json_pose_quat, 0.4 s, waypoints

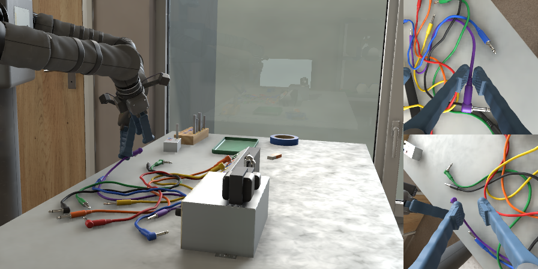R 470 -221 140, 22 57 -79, 44 -79 -44, 25. L 415 -154 67, -8 -69 -72, -39 69 -61, 6. Camera 477 -1558 388, 11 98 -18, 99 -11 2
{"right": {"position": [0.470, -0.221, 0.140], "rotation": [0.271, -0.929, -0.184, -0.174], "gripper": 0.025}, "left": {"position": [0.415, -0.154, 0.067], "rotation": [0.111, 0.169, -0.912, 0.356], "gripper": 0.006}}

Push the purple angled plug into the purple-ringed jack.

{"right": {"position": [0.451, -0.213, 0.139], "rotation": [0.300, -0.911, -0.229, -0.166]}, "left": {"position": [0.412, -0.167, 0.068], "rotation": [0.055, 0.001, -0.922, 0.383], "gripper": 0.000}}
